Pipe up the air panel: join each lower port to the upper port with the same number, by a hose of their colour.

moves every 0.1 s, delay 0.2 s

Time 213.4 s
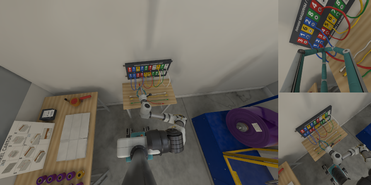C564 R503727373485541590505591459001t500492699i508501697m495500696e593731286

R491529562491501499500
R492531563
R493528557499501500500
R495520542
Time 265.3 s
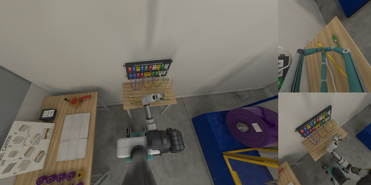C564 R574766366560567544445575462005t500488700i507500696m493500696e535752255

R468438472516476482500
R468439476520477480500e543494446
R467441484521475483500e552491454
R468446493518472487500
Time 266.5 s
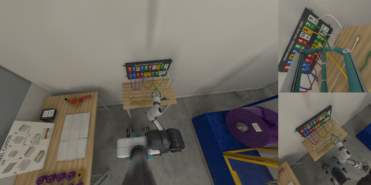C564 R547726369513536592500593463005t500488700i507500696m493500696e574749235

R494506529486488502500e519491550
R494508532486488502500e516489550
R490511539486489502500e511488553
R487515548488490502500e505487555
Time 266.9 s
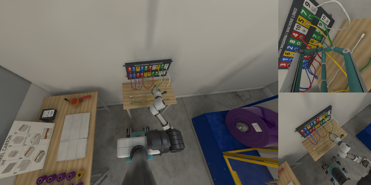C564 R544730378500550587504587450005t500488700i507500696m493500696e582747251

R482521557491493501500e495489551
R479526561495495501500e485493544
R477526556e480496536
R480523547500499500500e480498527
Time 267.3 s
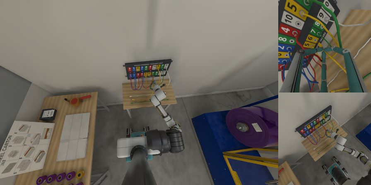C564 R540737394490561579508579440005t500488700i507500696m493500696e583743268

R486514530
R492507515
hold
R499500500
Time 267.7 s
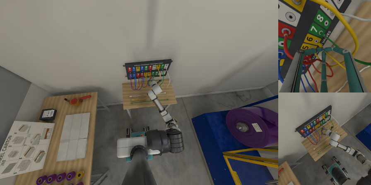C564 R534744408489561578509579439004t500488700i507500696m493500696e577742279

R499499500
hold
hold
hold
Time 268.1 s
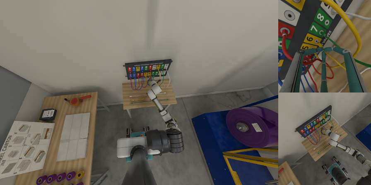C564 R534745409489561578509579439004t500488700i507500696m493500696e576742279

hold
hold
hold
R499498499
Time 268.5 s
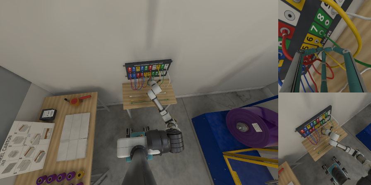C564 R534744409489561578509579440004t500488700i507500696m493500696e576742279

R500495500
R501493502
R500494503
R499497504
R498500503
R497501503
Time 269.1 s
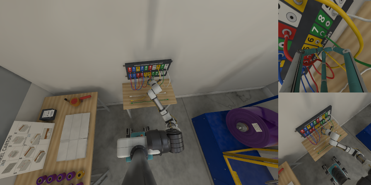C564 R534743410489561578509579440004t500488700i507500696m493500696e576742280

R497501504
R497500506
hold
hold
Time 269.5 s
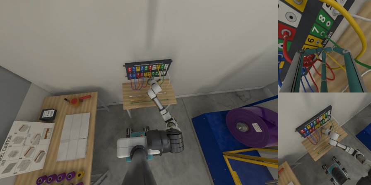C564 R534744411489561578509579439004t500488700i507500696m493500696e576741281

Rt500505499
Rt500507499
Rt500508498
Rt500510497
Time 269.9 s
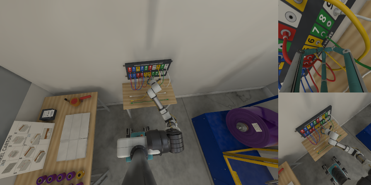C564 R533744412489561578509579439004t500488700i507500696m493500696e575741282

Rt500511495
R499500500504500501500t500513494
R499502500511500501500t500510496
R499504500517500502500t500503499
R499505500521500502500t500501500e494516460
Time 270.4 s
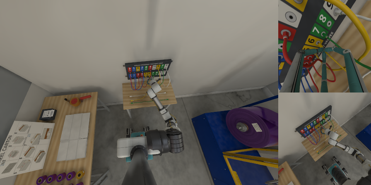C564 R533744413489560579508580440002t500491699i507502696m493502696e575741282

R499505501522500503500t500500501e487517458
R498505502523500503500
R498505503524500502500
R498505503524500502500
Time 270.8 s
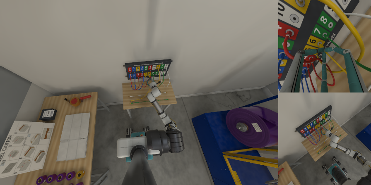C564 R533745413487544589506590457002t500491699i507502696m493502696e574746271

R498505503520500502500
R497503508
R497502512
R497499514
